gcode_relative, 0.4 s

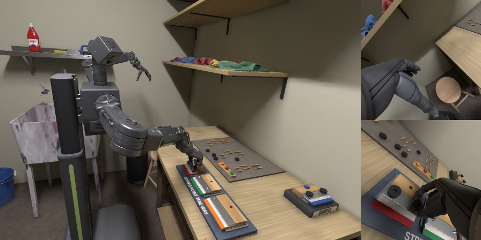R 437 -358 59, 1 0 -100, 99 -17 1, 4, tips -1 27 105, 26 49 106, 6 37 59, -8 34 53, -18 33 47. L 379 448 372, 0 0 -100, -100 0 0, 81, tips 13 10 103, 18 -89 104, 3 -90 105, -11 -90 102, -24 -88 86. Base. Camera 27 -1065 559, 39 87 -31, 92 -40 6

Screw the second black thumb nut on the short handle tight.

T1 G91 G1 X0.0 Y0.0 Z0.0 A0.0 B0.0 C0.0 S0.0
T1 M100 (thumb) 8.6 3.7 0.0
T1 M100 (index) -3.6 -5.8 -2.0
